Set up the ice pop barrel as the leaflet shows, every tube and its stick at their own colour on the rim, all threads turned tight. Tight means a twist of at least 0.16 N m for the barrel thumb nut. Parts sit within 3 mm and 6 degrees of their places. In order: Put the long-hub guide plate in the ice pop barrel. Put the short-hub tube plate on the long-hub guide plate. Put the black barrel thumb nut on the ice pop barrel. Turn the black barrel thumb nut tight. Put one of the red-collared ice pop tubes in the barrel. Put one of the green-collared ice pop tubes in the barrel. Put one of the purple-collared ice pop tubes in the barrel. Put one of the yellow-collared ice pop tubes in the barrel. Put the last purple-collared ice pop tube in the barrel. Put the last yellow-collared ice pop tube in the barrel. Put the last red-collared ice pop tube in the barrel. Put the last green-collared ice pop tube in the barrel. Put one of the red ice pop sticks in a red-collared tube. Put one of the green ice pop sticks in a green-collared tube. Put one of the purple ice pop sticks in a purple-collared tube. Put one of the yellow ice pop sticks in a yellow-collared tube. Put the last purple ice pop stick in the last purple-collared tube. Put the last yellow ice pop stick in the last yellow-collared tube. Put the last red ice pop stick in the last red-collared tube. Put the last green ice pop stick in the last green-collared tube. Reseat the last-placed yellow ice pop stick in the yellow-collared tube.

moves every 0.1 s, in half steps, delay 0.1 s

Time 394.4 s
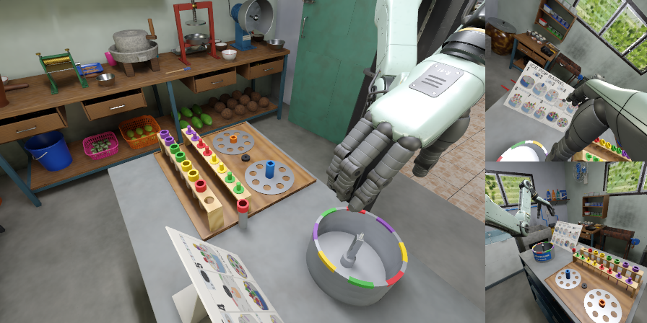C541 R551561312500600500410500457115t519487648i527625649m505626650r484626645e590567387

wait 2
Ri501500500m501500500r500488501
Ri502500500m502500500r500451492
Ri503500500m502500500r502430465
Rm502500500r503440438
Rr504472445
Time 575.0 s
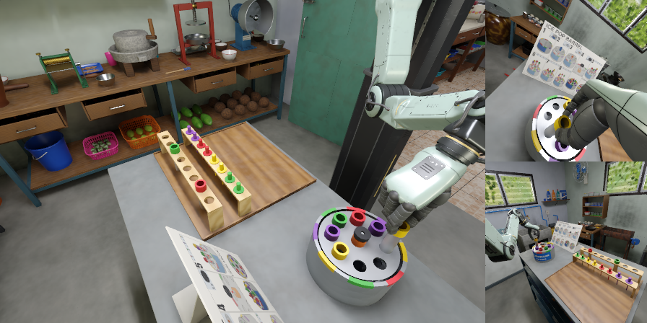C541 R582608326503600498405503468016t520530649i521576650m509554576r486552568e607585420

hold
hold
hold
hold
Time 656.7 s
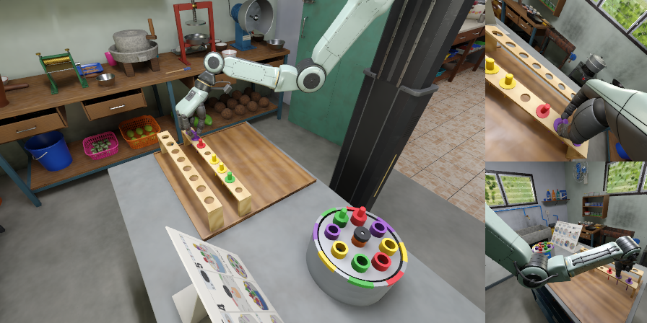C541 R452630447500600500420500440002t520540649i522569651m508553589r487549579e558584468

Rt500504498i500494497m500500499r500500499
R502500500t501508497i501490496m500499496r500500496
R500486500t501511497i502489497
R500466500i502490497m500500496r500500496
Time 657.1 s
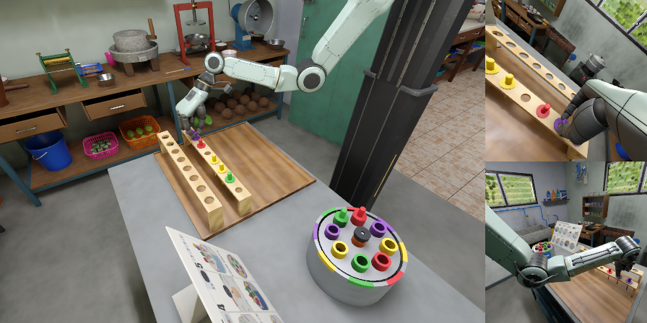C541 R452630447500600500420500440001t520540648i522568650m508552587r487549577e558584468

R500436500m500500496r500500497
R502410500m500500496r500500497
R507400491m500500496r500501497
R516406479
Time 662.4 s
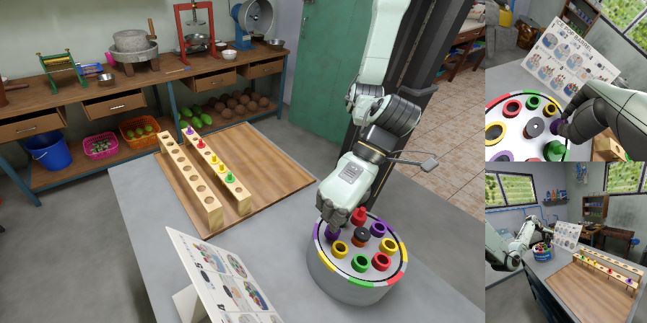C541 R553619335501600500421501439004t520539649i522570651m508554576r487552567e597590435

Rt500497500i499503500
Rt500494500i499509499m500499503r500499503
Rt500491500i498511499m500500505r500499506
R500500500t500494500m500497507r500499506
Rt500498500i499504500m500499508r500499507
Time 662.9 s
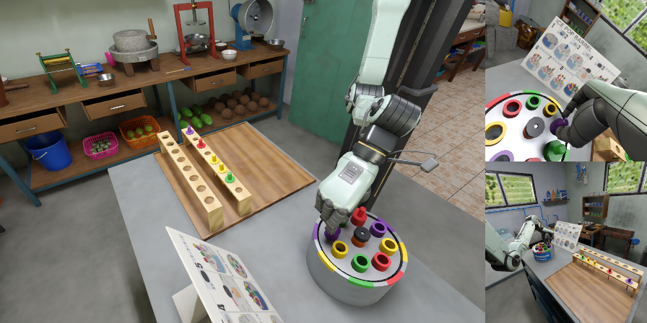C541 R553619335501600500421501438015t520532649i521579650m508553580r487550572e597590435

R500494500m500501505r500499506
R500480500m499502504r500498505
R496460502m499500503
R487436511m500500503
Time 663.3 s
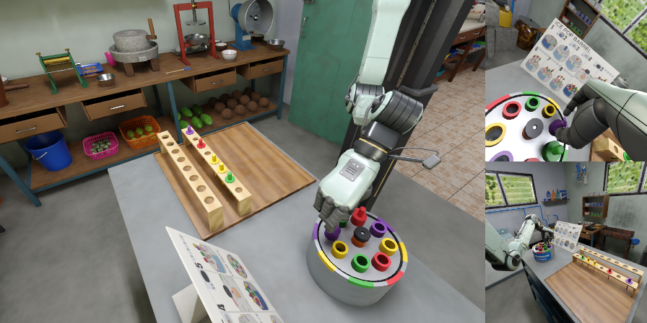C541 R553616335501600500421501438017t520531649i520581650m508553587r487549579e597590434

R472432526m500500502
R449458546500498500500
R430486561m500500501
R425504568
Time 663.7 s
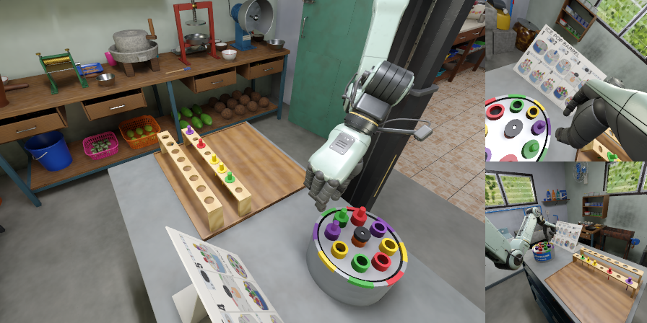C541 R545605343501600500422500438016t520531649i520581650m508553589r487548579e594590434

R425514568
R425516568500498502500
R427514568
R427514568
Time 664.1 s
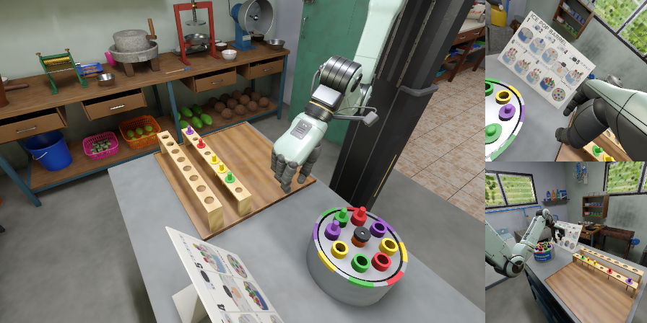C541 R528607358501600500422500437016t520531649i520581650m508552589r487548579e591592442

R425516568502498500500
R425516568
R425514566
R425514566500500502500
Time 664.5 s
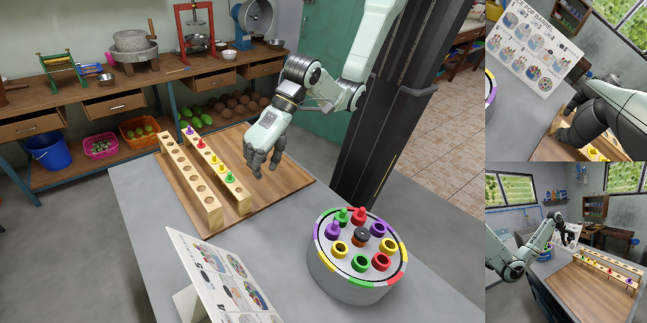C541 R512611374501600500423501436016t520531649i520581650m508552589r487548579e588592448

R425514568
R427514568500498502500
R427514568
R427518566
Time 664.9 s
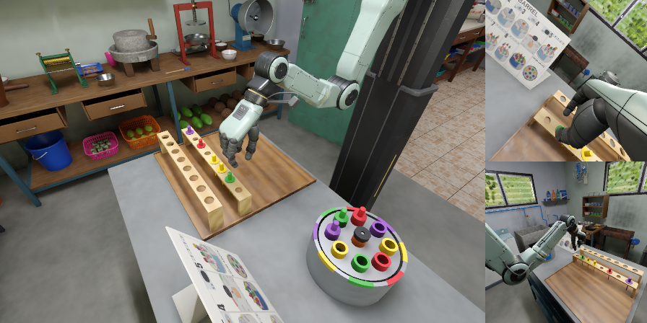C541 R495614389501600500424500435016t520531649i520581650m508552589r487548579e583592452

R432524561
R447536548
R464542533500500502500
R485532515
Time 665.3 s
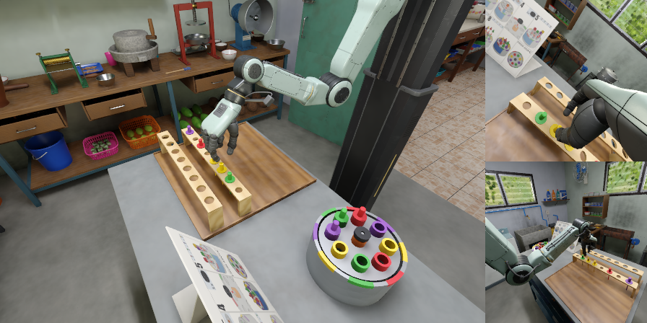C541 R482621401501600500424501435016t520531649i520581650m508552589r487548579e577591455

R498518502
hold
R502502500
hold
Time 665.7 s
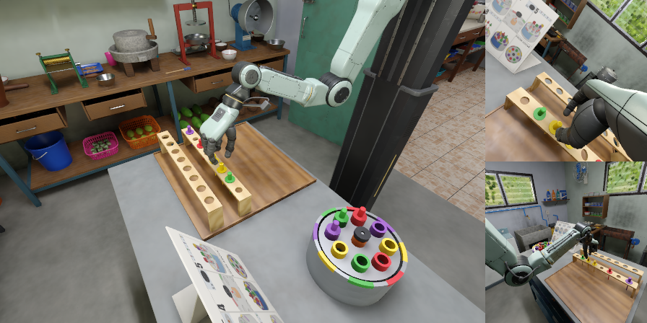C541 R481624402500600500424500435016t520531649i520581650m508552589r487548579e577591455

hold
R500510500t500503500i500498500
R500520498t500505500i500496500
R502522498t500505500
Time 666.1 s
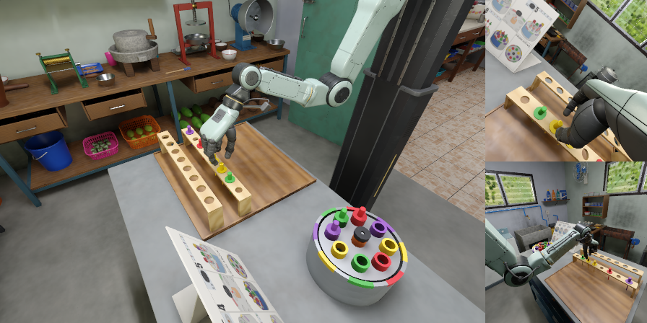C541 R481626402500600500424500435015t520533649i520580650m508552589r487548579e578591456

R502518500t500504500i500496500
R500516500t500504500i501496500
R498512500t500504500i501496500
R500508500t499504500i500496500
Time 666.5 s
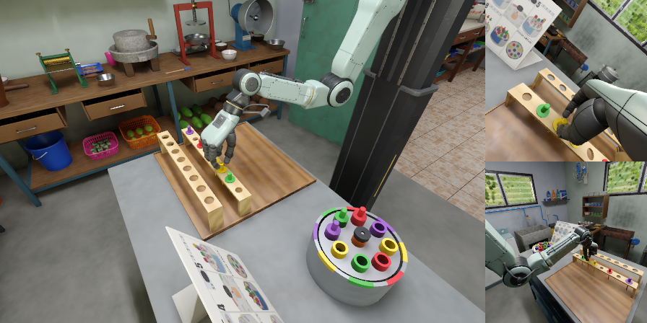C541 R481630402500600500424500435007t520538649i521575650m508552589r487548579e579591456

R500504500t500504500i500496500
R500502500t500504500i500496500
Rt500505500i501496500
Rt500503499i500498499
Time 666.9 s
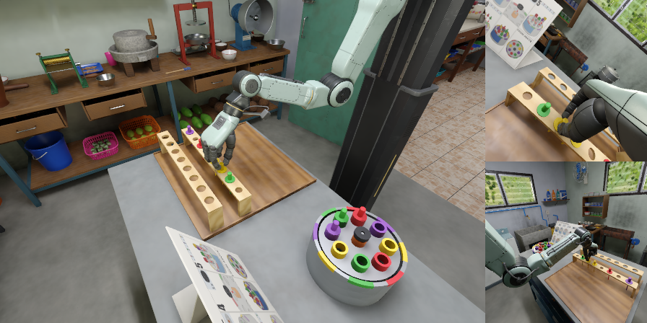C541 R481631402500600500424500435001t520542649i521572650m508552590r487548579e579592456

Rt501506498i501494498m500500497r500501498
R500498500t501509496i501490496m500499496r500500496
R500484500t501509497
R500464500t501510497m500500496r500500497
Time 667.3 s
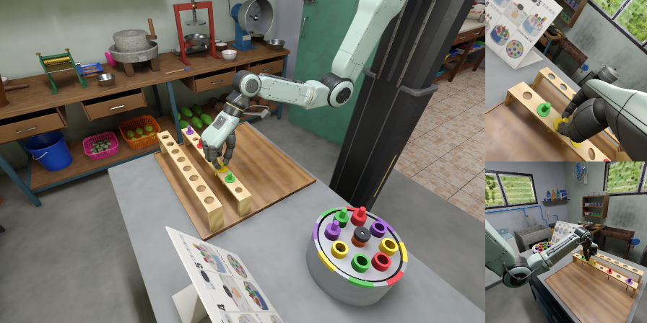C541 R481630402500600500424500435000t520543648i521571650m508552587r487549577e579592456

R500434500i501491498m500500496r500500497
R502412498m500500496r500500497
R513406485500498498500m500500496r500501497
R528412470500496498500m500500496r500501497
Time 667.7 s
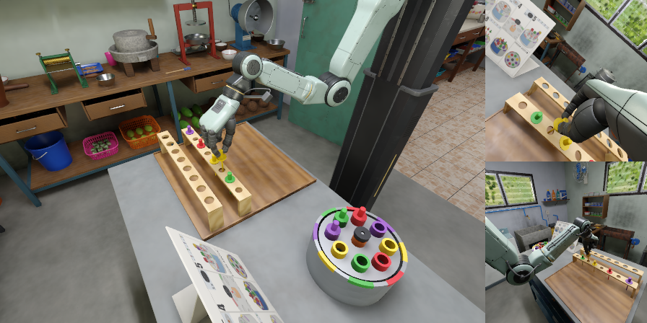C541 R481614402499600500424499435000t519543648i521571650m508552582r487548573e576591455

R546432450502496498500
R561454435502496498500m500500497r500501497
R571468427500494500500
R573478424500492500500m500501498r500501498
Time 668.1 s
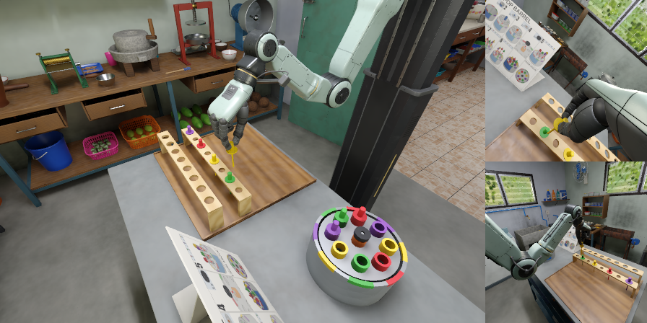C541 R492601390500600500426500433000t519543648i521571650m508552578r487550569e575589450

R573484424500494498500
R573488424500494498500m500502499r500501499
R573492424500494498500
R573496424500494498500
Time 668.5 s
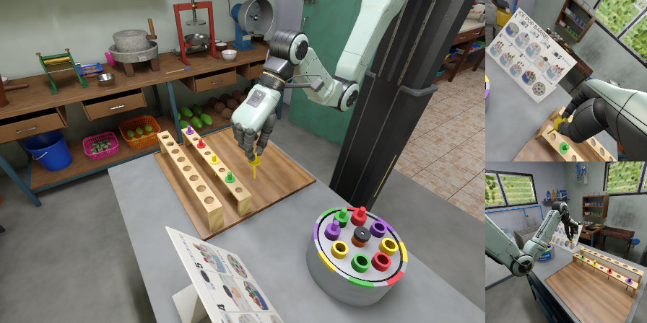C541 R508598373500600501430500429000t519543648i521571650m508554576r487551568e579590444

R574496422498492500500
R574496422498492500500
R573498424500494500500
R573500426500494498500
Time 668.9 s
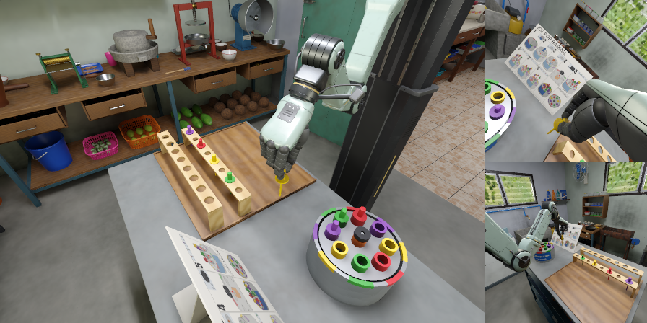C541 R525597355500600500433500426000t519543648i521571650m508554576r487551568e584589438

R573500424498494498500
R573500424498494500500
R573500424500494500500
R573502426500492500500
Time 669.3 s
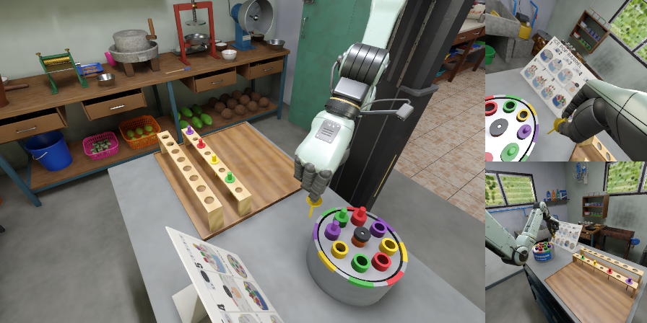C541 R541597338500600501436500423000t519543648i521571650m508555576r487551568e588587430

R565504433498494500500
R554506444498496498500
R534510465
R515512485498498500500
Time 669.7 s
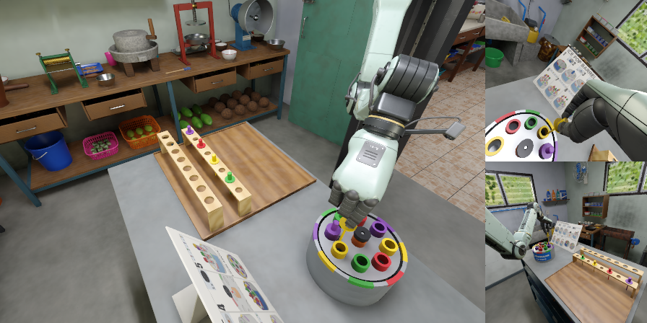C541 R554598324500600501440501420000t519543648i521571650m508555576r487551568e591584421

R504508498
hold
hold
hold
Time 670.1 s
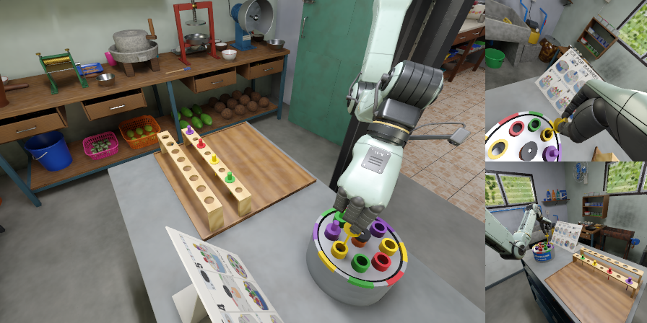C541 R555600323500600500440500420000t519543648i521571650m508555576r487551568e592584421

R496506504496500498500
R492516507492500497500
R494540506
R498562504
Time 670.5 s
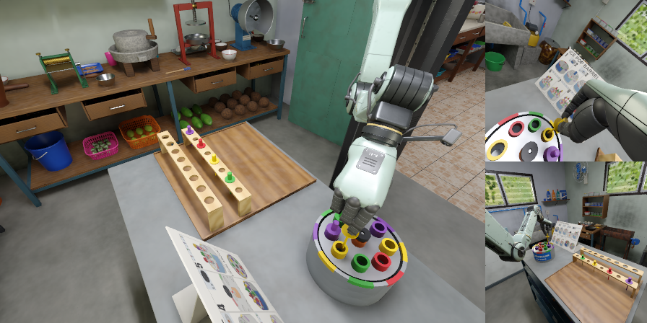C541 R554602323501600497440498420000t519543648i521571650m508555576r487551568e592585424

R500570500498500500500t502509498i502490497
R500564500
R500546502
R500528502
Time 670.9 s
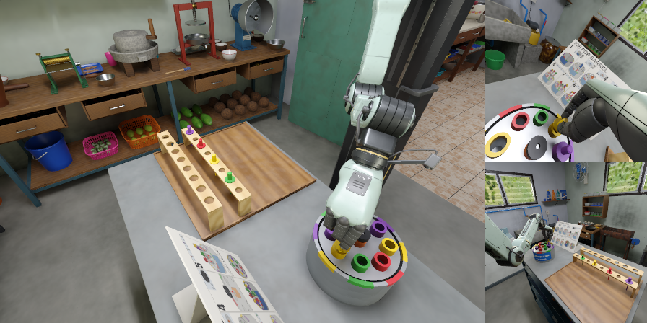C541 R554617324501600496440498420000t520543649i522570650m508555576r487551568e594588429

R500514500
hold
hold
R500504500502502500500t501505498i500495498
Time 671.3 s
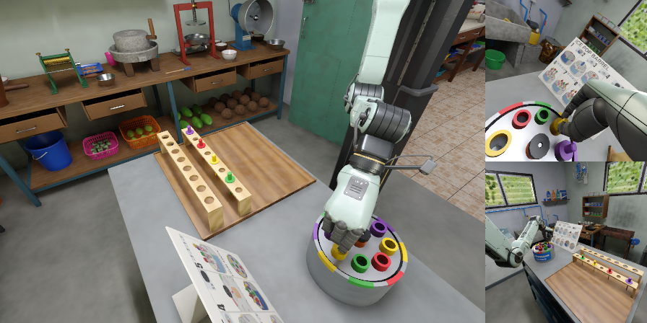C541 R554619324501600496440497420000t520543649i522570650m508555576r487551568e595589431

R500504502502504500500t500501500i500499500
Rt500499500i500501500
hold
R500500500t500499500i500501500
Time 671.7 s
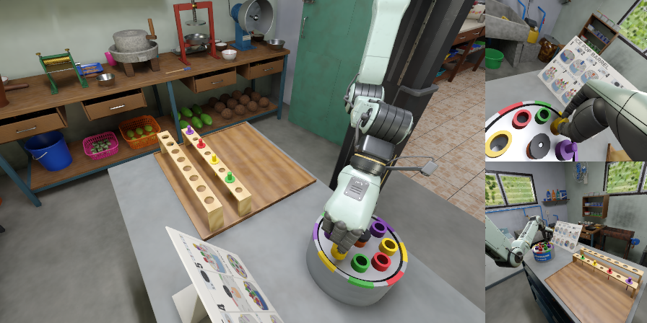C541 R554619324501600496439498421002t519542649i522572650m508555576r487551568e595589430

Rt500499500i500501500
Rt500495500i499505500
Rt500492500i499508500m500498504r500498505
Rt500492500m500499504r500497508
Rm500500507r500497508
R500488500i499502500m500500504r500499507
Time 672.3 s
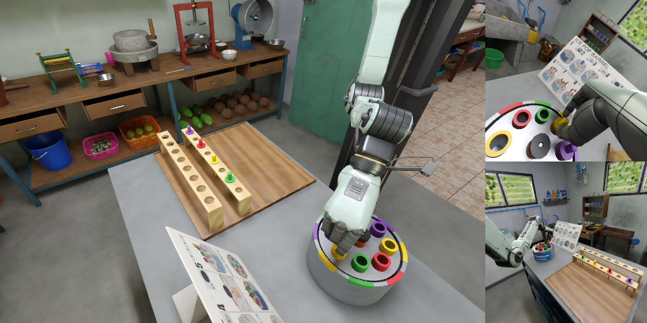C541 R554619324501600496439498421013t519534649i521579650m508553579r487549572e595589430

R500472502m500497506
R493448509m499499506
R483428519m499500506r500500501
R465438541500502500500m500501502
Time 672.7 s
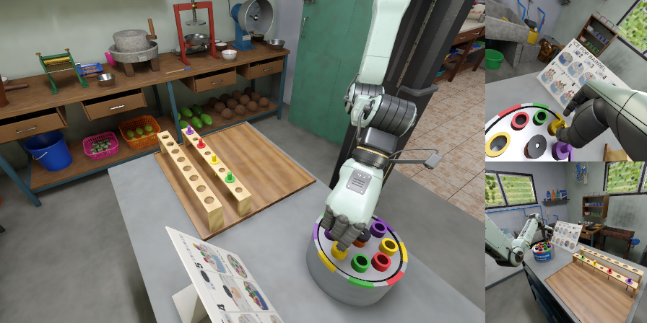C541 R554613325501600496439498421015t519532649i520581650m508551586r487548579e594588429

R447468564m500501502
R436494577502504498500
R432506579
R434510581502504500500
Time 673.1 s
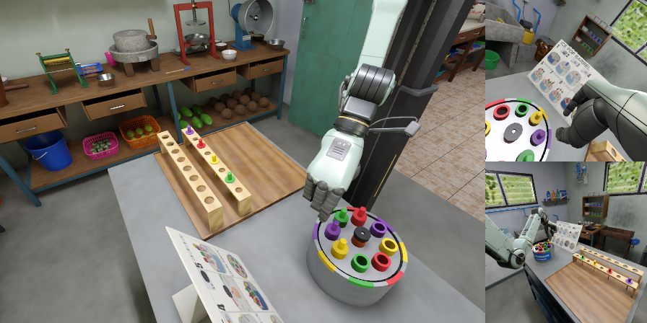C541 R543604337501600496437497422016t519532649i520581650m508552589r487548579e591589434

R434510579
R434510577502504500500
R434512579
R434510579502504502500
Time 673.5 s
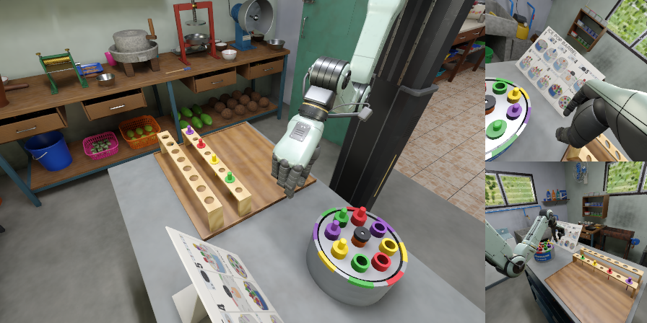C541 R529607355502600496435498424016t519532649i520581650m508553590r487548579e589592443

R434512579502504502500
R434510579502504502500
R434510579502504500500
R434510579502504500500
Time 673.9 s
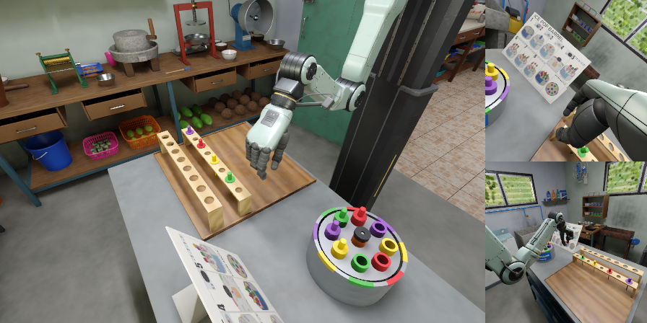C541 R514609373501600497433498425016t519532649i520581650m508553590r487548579e588593450

R434510579
R434510579502504502500
R434512579
R436510577502504500500
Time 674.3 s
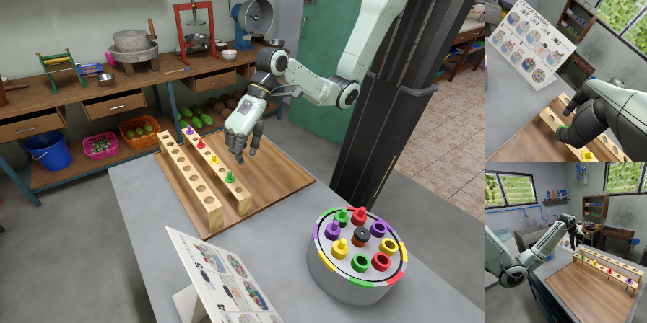C541 R499611391501600498431499427016t519532649i520581650m508553590r487548579e584593454

R434510577502504500500
R434510579502504502500
R434510579502504502500
R434508579
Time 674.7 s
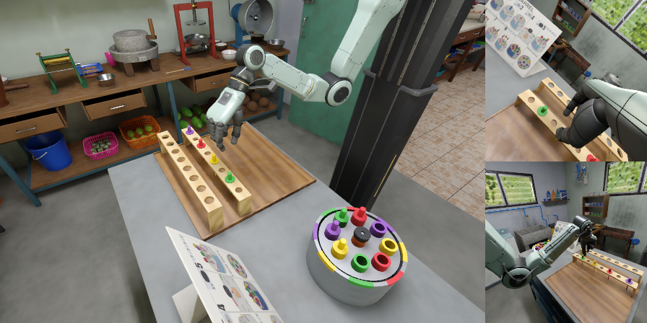C541 R485614409501600498430500429016t519532649i520581650m508553590r487548579e577591458

R434510579502504502500
R434510577
R434510577502504500500
R436510579502504500500
